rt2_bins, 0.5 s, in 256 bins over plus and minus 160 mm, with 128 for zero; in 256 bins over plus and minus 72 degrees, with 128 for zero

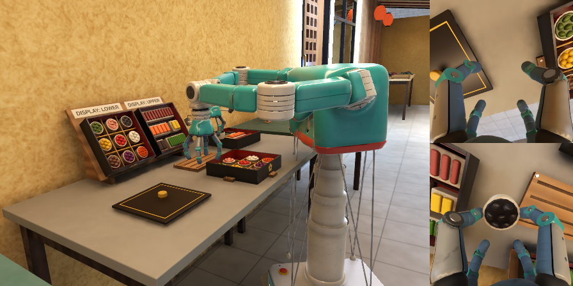R 465 -238 880, 0 -1 -100, 89 45 0, 65, tips 0 -42 123, 41 0 123, 0 37 123, -37 0 123. L 522 206 895, 0 0 -100, -23 -97 0, 82, tips 0 48 123, 47 0 123, 0 -47 123, -47 0 123. Base. Camera 523 1215 1188, -4 -97 -24, -100 5 -4

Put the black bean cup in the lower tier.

0 92 200 128 128 127 67 145 128 127 129 128 128 129 128 128 128 128 128 128 128 128 128 128 128 128 90 128 128 128 128 128 128 128 128 128 128 128 128 128 128 128
